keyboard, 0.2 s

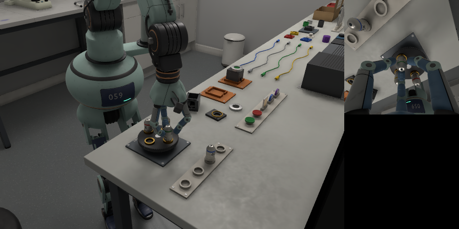R -9 450 655, 0 100 0, -97 0 23, 29, tips 0 -23 146, 20 11 146, -19 11 146. Base. Camera 529, 0 53 85, 100 0 0

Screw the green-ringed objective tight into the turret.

> q23 z3 thumb 0 -1 0 middle -1 0 0
